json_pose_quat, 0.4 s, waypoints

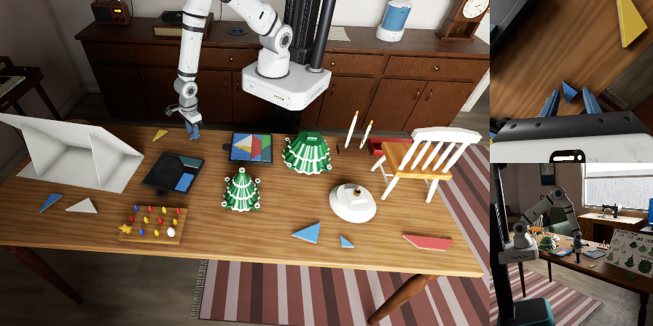R 497 -108 18, -1 0 -100, -22 -97 0, 44. Base. Camera 1102 633 774, -56 -42 -71, -61 79 2
{"arm": {"position": [0.497, -0.108, 0.018], "rotation": [0.001, 0.994, -0.112, -0.003], "gripper": 0.044}, "base": [0.000, 0.000, 0.000]}

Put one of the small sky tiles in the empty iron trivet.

{"arm": {"position": [0.498, -0.108, 0.008]}}
